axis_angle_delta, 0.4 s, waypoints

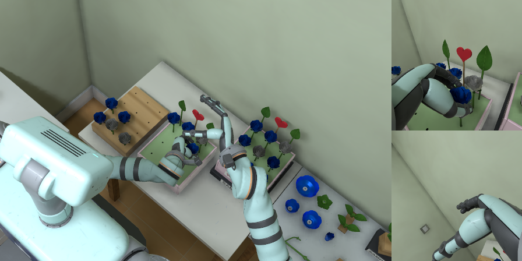R 371 -68 591, -24 96 -10, 96 26 12, 81, tips 13 -10 103, 18 89 104, 3 90 105. L 489 -14 170, 59 -30 -75, -50 -87 -5, 36, tips 13 -13 105, 18 -62 106, 3 -60 105. Base. Camera -125 -348 1537, 43 23 -87, 63 -77 10

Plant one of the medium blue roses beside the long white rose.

right position: 0.0 0.0 0.0; rotation: -0.92 -0.38 0.06 0.1
left position: -0.1 0.1 -1.1; rotation: -0.73 -0.68 -0.01 1.0; gripper: 3.4; thumb: 0.0 -0.1 0.0; index: 0.0 0.2 -0.1; middle: 0.0 0.1 0.0
base: 0.0 0.0 0.0
